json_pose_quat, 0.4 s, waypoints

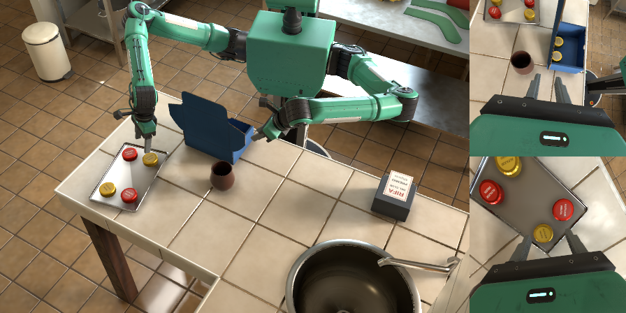R 619 -422 99, 15 -15 -98, -68 -73 1, 72. L 584 2 225, -14 -63 -77, -97 23 -1, 30. Base. Camera 1676 277 1404, -62 -20 -75, -28 96 -2
{"right": {"position": [0.619, -0.422, 0.099], "rotation": [0.043, 0.926, -0.363, 0.097], "gripper": 0.072}, "left": {"position": [0.584, 0.002, 0.225], "rotation": [0.266, 0.583, -0.737, 0.216], "gripper": 0.030}, "base": [0.000, 0.000, 0.000]}

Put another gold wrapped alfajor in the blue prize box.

{"right": {"position": [0.626, -0.402, 0.071], "rotation": [0.043, 0.925, -0.365, 0.100]}, "left": {"position": [0.582, 0.001, 0.225], "rotation": [0.265, 0.588, -0.732, 0.219]}}
